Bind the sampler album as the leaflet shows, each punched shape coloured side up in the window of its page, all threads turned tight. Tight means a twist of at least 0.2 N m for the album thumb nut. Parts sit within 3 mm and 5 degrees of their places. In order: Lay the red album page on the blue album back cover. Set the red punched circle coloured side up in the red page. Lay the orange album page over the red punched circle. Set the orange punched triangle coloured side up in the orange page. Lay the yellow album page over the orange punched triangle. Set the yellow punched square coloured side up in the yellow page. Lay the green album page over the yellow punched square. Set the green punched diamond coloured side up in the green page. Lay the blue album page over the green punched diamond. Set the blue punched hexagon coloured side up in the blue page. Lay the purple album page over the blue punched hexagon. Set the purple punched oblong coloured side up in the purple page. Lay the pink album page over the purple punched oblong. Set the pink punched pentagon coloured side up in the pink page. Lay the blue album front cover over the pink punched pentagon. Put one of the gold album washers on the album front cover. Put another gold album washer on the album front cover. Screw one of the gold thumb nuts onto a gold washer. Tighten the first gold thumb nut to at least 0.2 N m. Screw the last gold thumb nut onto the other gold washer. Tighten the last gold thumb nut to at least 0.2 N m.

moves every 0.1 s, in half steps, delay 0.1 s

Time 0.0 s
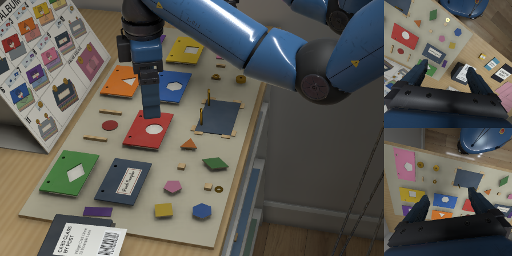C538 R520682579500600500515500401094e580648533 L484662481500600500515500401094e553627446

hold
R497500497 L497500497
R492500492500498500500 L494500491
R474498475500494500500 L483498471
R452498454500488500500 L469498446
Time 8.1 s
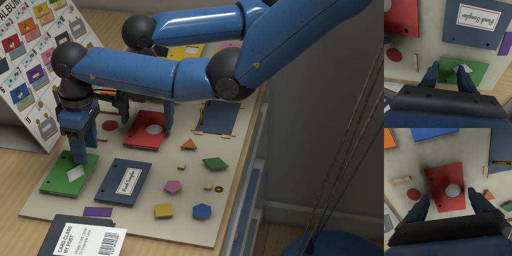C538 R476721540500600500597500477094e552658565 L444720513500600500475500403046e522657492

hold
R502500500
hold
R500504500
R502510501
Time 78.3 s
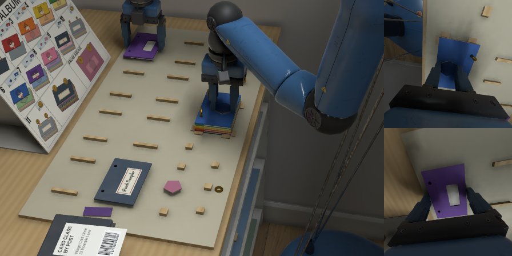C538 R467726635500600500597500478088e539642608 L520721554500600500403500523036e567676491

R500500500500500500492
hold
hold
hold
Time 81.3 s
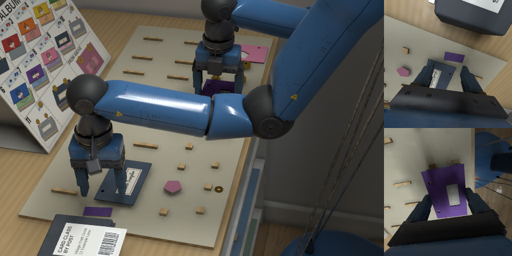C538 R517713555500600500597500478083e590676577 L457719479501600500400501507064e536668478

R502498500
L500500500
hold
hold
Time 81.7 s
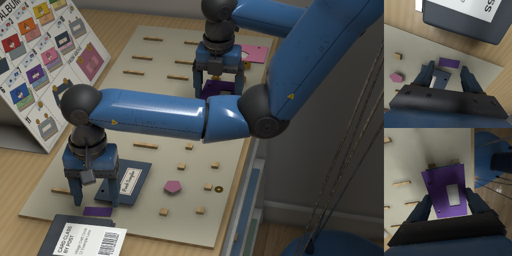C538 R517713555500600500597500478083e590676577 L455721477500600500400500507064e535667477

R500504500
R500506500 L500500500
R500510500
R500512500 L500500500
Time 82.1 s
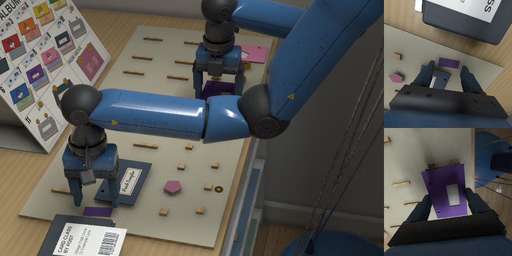C538 R517714554500600500597500478083e591676577 L455721477500600500400500507064e535667477

R500516500 L498506499
R500520500 L496516499
R500520500 L498526499
R502516500 L498528499500500500497
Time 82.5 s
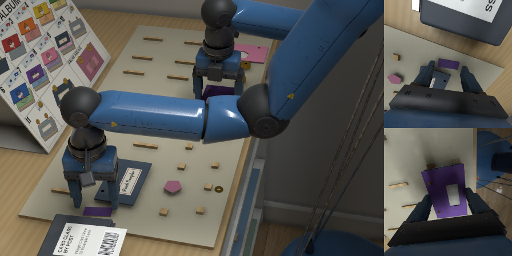C538 R517718554500600500597500478083e591676577 L455723477500600500400500507064e535667477

R500510500 L500522500
R500506500 L500512500
hold
hold
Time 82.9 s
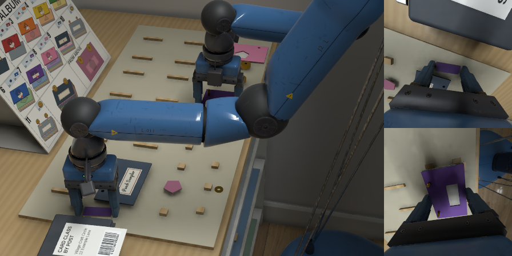C538 R517721554500600500597500478083e592676577 L455728477500600500400500507064e534667477

hold
hold
hold
hold
L500502500500500500496
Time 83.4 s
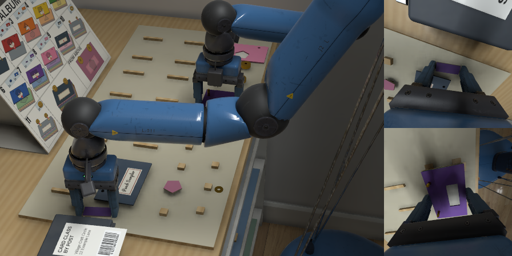C538 R517721554500600500597500478083e592676577 L455728477500600500400500507061e535667477

hold
R500500500502500500511 L500502500500500500496
hold
R500500500500500500500
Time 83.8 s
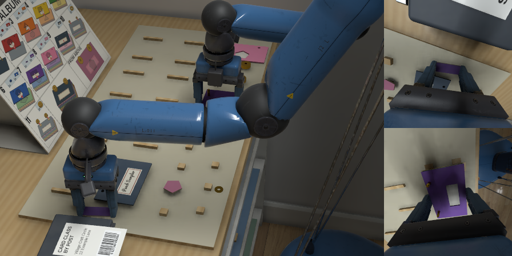C538 R517721554500600501597500478083e592676577 L455728477500600500400500507055e534667477

R500500500
L500502500500500500496
hold
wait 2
R500494500 L500488500
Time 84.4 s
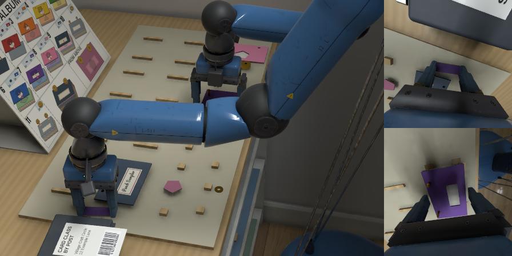C538 R517721554500600501597500478094e592676577 L455728477500600500400500507055e534667477

R500490500 L502470501500498500500
R500488502 L511446512500492500500
R502488508500504500500 L525432529500486500500
R506492527500518500500 L548446555500472498500
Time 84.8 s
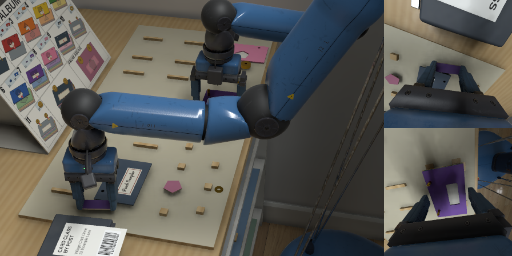C538 R517719555500600501597500478094e592676577 L455721478499600500400499504055e536667478

R515496554500534500500 L567472577500460498500
R522500585500552500500 L581492592500452498500
R525500609500566500500 L585498599502448500500
R528500621500574502500 L587500601502448500500
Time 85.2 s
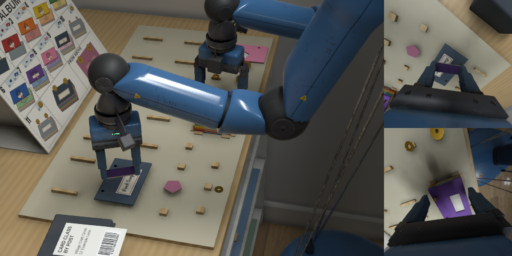C538 R519718566500600501589500454094e596677580 L468714493500600499403499477055e546672482

R530500622500576502500 L587502599501448498500
R530500622500578500500 L587502599501448498500
R528498623502578500500 L587500599500448498500
R529498625502576500500 L587500599500446500500
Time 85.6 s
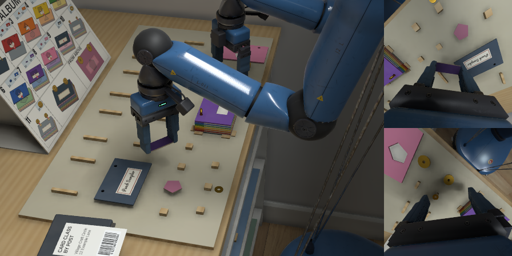C538 R525718593500600499550500413094e602678582 L487714515500600500419499441055e558675486

R528500623502576500500 L587502601502446500500
R526506611502568500500 L589502601502448500500
R522510594502556500500 L586502597501448498500
R514512560502538500500 L576506589501454498500
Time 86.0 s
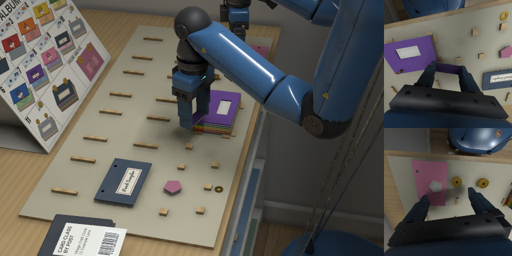C538 R531718619500600500496500400094e601678584 L505714537499600499449499414055e565676488

R507512531502520500500 L565510575502460500500
R501508512502508500500 L542512550502474500500
L522514524501486498500
L510510508
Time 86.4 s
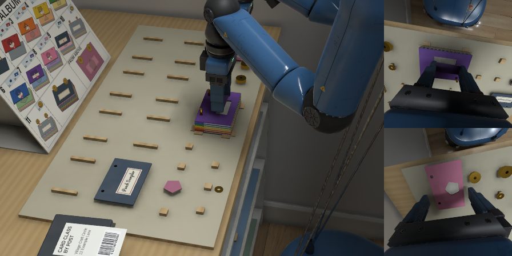C538 R533721628500600500477500403094e599677586 L519716553500600500476500403055e567676492

hold
hold
hold
R500506500 L500504502500502502500
R502516500 L500508500500504502500
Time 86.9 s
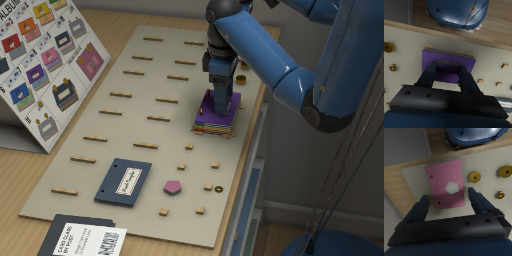C538 R533721627500600501477500403094e599677586 L520717554501600500477500403055e567676492

R502524500 L500510500
R500528500498500500494 L500510500
R500522500 L500508500
R500512500 L500504500
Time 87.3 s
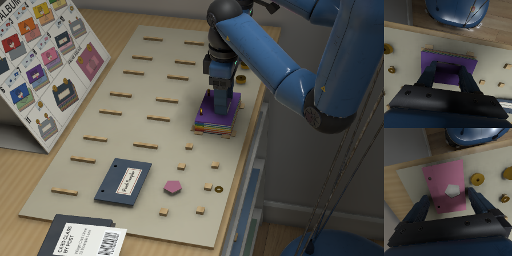C538 R533726627500600500477500403094e600677585 L520719554500600500476500403055e567676491

hold
hold
R500500500
hold
hold
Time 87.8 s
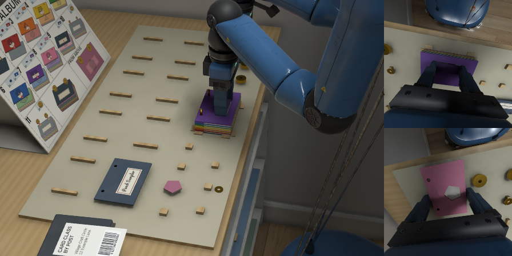C538 R533728627500600500477500403088e600677585 L520719554500600500476500403055e567676491

hold
R500500500500500500497
hold
L500500500500500500510
R500498500500500500492 L500500500500500500508
hold
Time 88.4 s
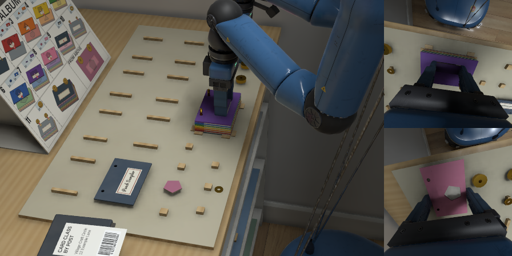C538 R533728627500600499477499403083e600677585 L520719554500600500476500403055e567676491

hold
hold
hold
R500500500502500500490
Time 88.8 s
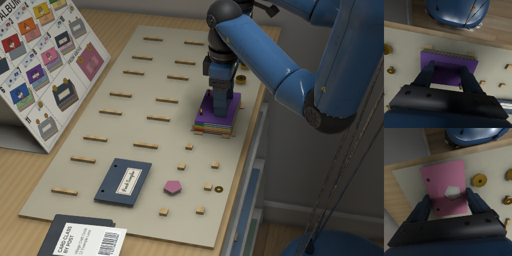C538 R533727627500600499477500403083e600677585 L520719554500600500476500403063e567676491

hold
hold
R502486500 L500496500
R501468498500498500500 L500494500
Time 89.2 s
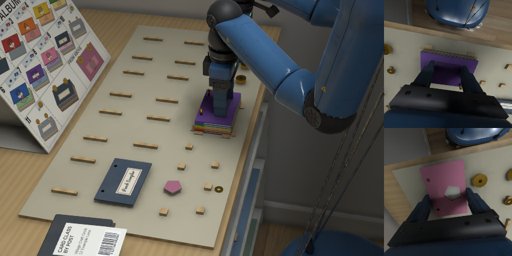C538 R533727628500600500477500403083e600677585 L520719554500600500476500403063e567676491

R498446492498496500500 L500494498
R496432482498490500500 L498494492500500500481
R490448455500474500500 L487496470500498500500
R481474426500456500500 L474498442500494500500
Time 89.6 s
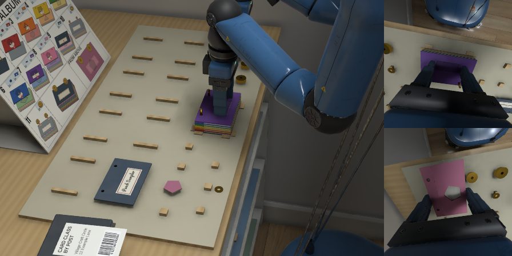C538 R533717626500600500481500402083e599677586 L519718553500600500476500403063e567676491

R476490403500440500500 L459500411500490500500
R474498387500432498500 L447500387500488500500
R472500379500430500500 L442500374498486500500
R472500379498428500500 L440500372498486500500
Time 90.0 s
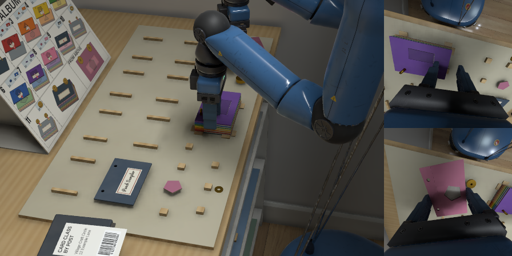C538 R527713602500600501529501404083e601678583 L510718532500600501484501401044e571677482

R473500381498428500500 L440500372498486500500
R471500382498428500500 L440500374498486500500
R471500382498428500500 L445504386498488500500
R471500384498428499500 L453510402498490500500
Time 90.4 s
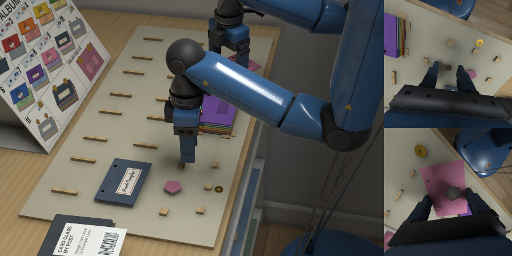C538 R522713580500600501570501428083e599677581 L499718507500600501493501400044e571677480

R473500393498436499500 L469514435
R479500410498446500500 L485512469499498502500
R486500442498464500500 L495506489
R493500471498482500500 L500502498498498500500
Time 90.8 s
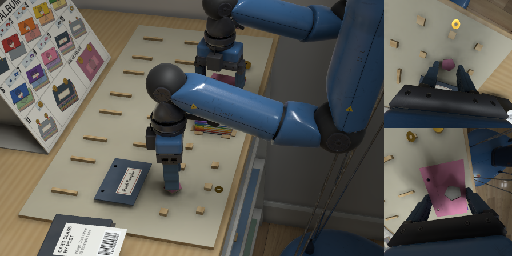C538 R517713556500600501595500469083e591676577 L492721492500600501498501400044e569677479

hold
hold
R500500500500500500500
hold
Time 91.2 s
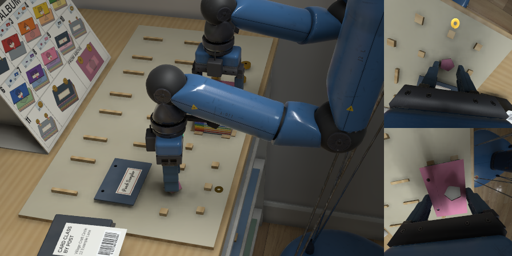C538 R516713553500600500597500477083e590676576 L492721492500600500498500400044e569677479

R500500500
R500502500
R498506500
R500510500
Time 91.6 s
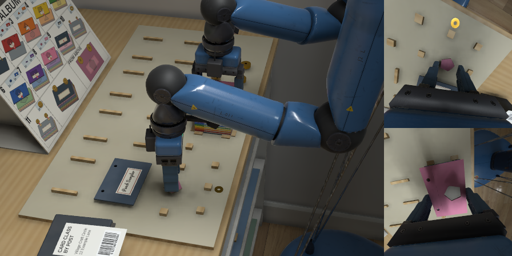C538 R516714553500600500597500477083e590676576 L492721492500600500498500400044e569677479

R500512500
R500514500 L500504500
R500514500 L500510500500502500500
R500514500 L500518500
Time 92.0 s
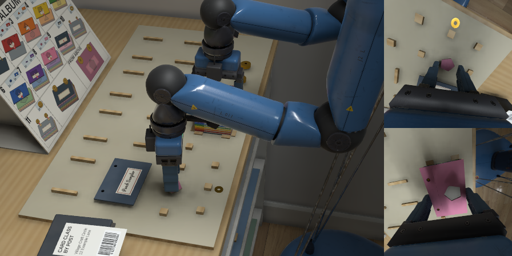C538 R516717553500600500597500477083e590676577 L491722492500600500498500400044e569677479

R500512500 L500520500500500500496
R500508500 L500516500
R500504500 L502508500
L500502500
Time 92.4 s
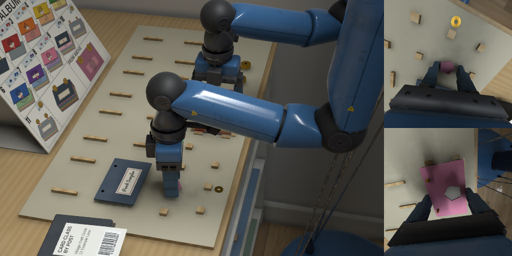C538 R516719553500600500597500477083e591676577 L491725492500600500498500400044e569677479

L500500500
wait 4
L500500500500500500497
hold
R500500500500500500511
L500498500500500500494
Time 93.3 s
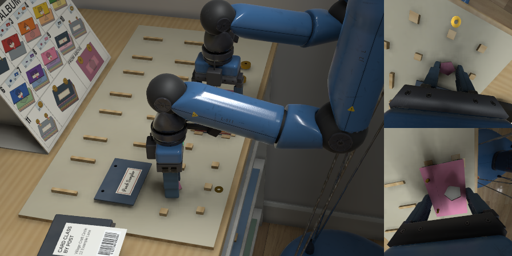C538 R516719553500600500597500477083e591676577 L492726492500600500498500400039e570677479

hold
hold
L500500500500500500496
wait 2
R502488500 L500486502
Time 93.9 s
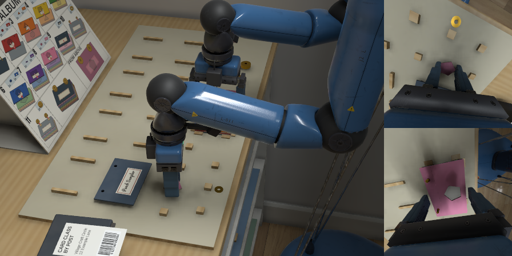C538 R516719553500600500597500477094e591676577 L492726492500600500498500400035e570677479

R501478504500498500460 L504470509500502500500
R500474516500488500460 L515456531500508500500
R500476535500476500460 L528450557500514500500
R501484566500456500500 L541466589500522500500
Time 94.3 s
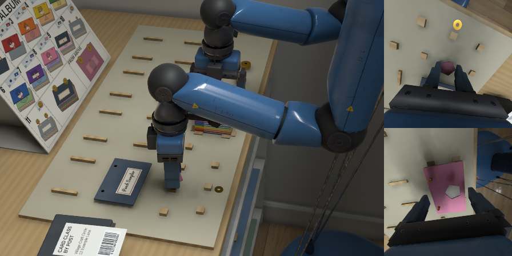C538 R516715555500600500599500483087e590676577 L494718497500600500494500400035e570677480

R500494597502436500460 L553486613500528500500
R499500613502424500461 L557498620502530500500
R500502615500422500500 L557500620501530498500
R500514607500426500500 L557502624501530498500
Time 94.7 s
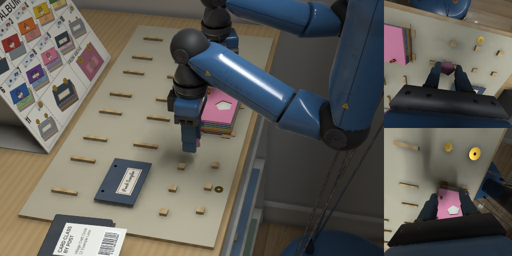C538 R516714573500600500597500525044e592677580 L503715517499600499476499403035e571677481

R499528593502436500500 L557502624502530500500
R501530566502456500500 L555500613502528500500
R500524535502476501500 L547500598501524498500
R499514513502490501500 L532500567501516498500
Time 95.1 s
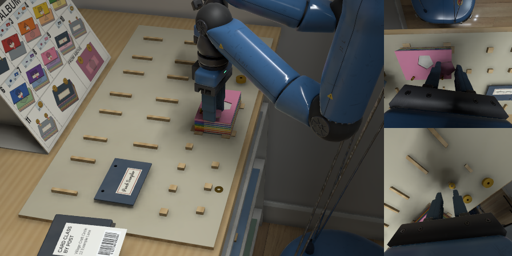C538 R515718593501600499576500565026e593677583 L515715544499600499455499411035e568677488

L516500533502508500500
L505500513502504500500
hold
hold
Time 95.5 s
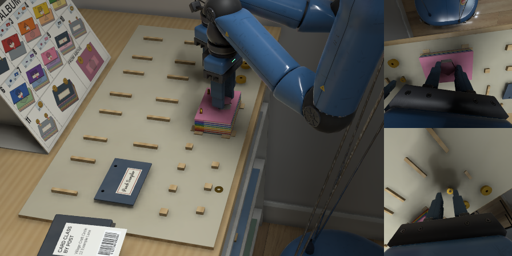C538 R515720594500600500573500569026e593677583 L519715553500600500448500414035e567676492

hold
L502506500
L502510500
L502510500
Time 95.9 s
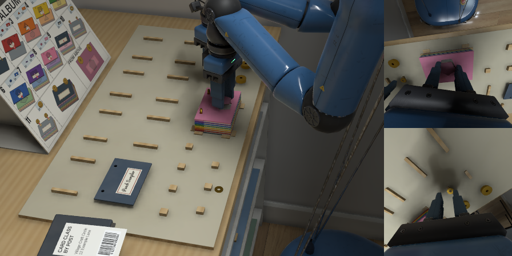C538 R515720594500600500573500569026e593677583 L519716553500600500448500415035e567676492

L500510500
L500508500
hold
hold
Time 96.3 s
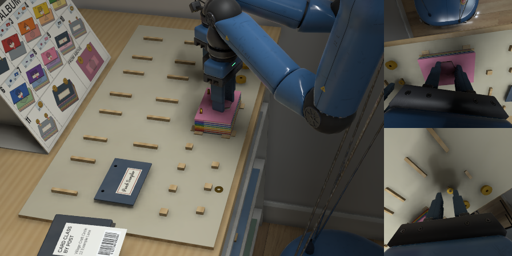C538 R515720594500600500573500569026e593677583 L519718553500600500448500415035e567676492

L500500500
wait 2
L500500500500498500510
L500500500500498500508
hold
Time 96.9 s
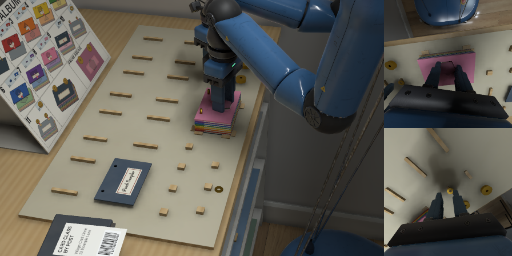C538 R515720594500600500573500569026e593677583 L519718553500600500449500414035e567676491

hold
hold
hold
hold
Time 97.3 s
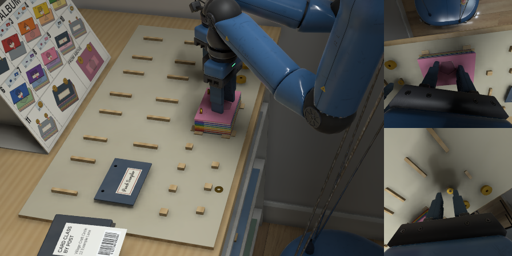C538 R515720594500600500573500569026e593677583 L519718553500600500449500414043e567676491

hold
L500490500
L499482496500502500500
L489478486500510500500
L473480471500518500540
